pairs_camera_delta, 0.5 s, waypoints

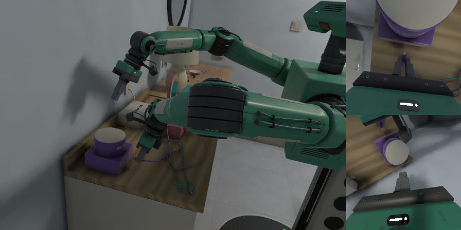R -201 -65 899, -48 87 11, -29 -4 -95, 0. L -118 156 929, -40 80 45, 25 -38 89, 11. Base. Camera 588, 12 -90 -41

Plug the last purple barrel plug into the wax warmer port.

R: position x=-36 y=+84 z=+11 rotation rx=-1.0 ry=-6.9 rz=-0.9 | L: position x=-1 y=+7 z=+4 rotation rx=+0.1 ry=+0.2 rz=+0.0 grip=-11 | base forward=+0 left=+0 turn_left=+0.0
